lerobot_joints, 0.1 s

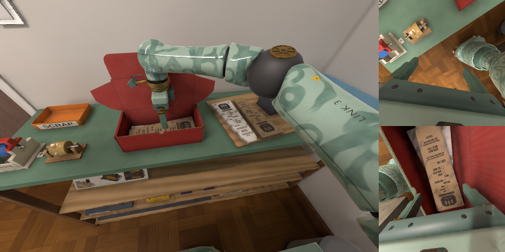R joints 111 0 -101 61 134 -102 2, 576 18 111, 1 0 -100, 100 -3 1, 99. L joints 99 76 -58 116 163 -145 57, 406 368 229, 4 -9 -100, -70 -71 4, 110. Torso joints 253. Base. Head -10 46. Camera 182 -13 449, 69 -12 -72, -17 -99 0
{"right_j1.pos": 110.5, "right_j2.pos": 0.3, "right_j3.pos": -100.5, "right_j4.pos": 60.5, "right_j5.pos": 134.5, "right_j6.pos": -102.5, "right_j7.pos": 2.4, "right_grip.pos": 90, "left_j1.pos": 99.2, "left_j2.pos": 75.9, "left_j3.pos": -58.5, "left_j4.pos": 115.9, "left_j5.pos": 163.4, "left_j6.pos": -145.0, "left_j7.pos": 57.2, "left_grip.pos": 100, "t1.pos": 253.5, "forward.pos": 0.0, "left.pos": 0.0, "turn_left.pos": 0.0, "pan.pos": -9.6, "tilt.pos": 45.9}

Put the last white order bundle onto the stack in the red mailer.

{"right_j1.pos": 114.2, "right_j2.pos": 6.4, "right_j3.pos": -102.6, "right_j4.pos": 68.6, "right_j5.pos": 137.3, "right_j6.pos": -101.6, "right_j7.pos": 11.6, "right_grip.pos": 90, "left_j1.pos": 99.1, "left_j2.pos": 75.8, "left_j3.pos": -58.5, "left_j4.pos": 115.9, "left_j5.pos": 163.3, "left_j6.pos": -145.0, "left_j7.pos": 57.1, "left_grip.pos": 100, "t1.pos": 253.5, "forward.pos": -0.2, "left.pos": 0.2, "turn_left.pos": 0.0, "pan.pos": -9.6, "tilt.pos": 45.9}
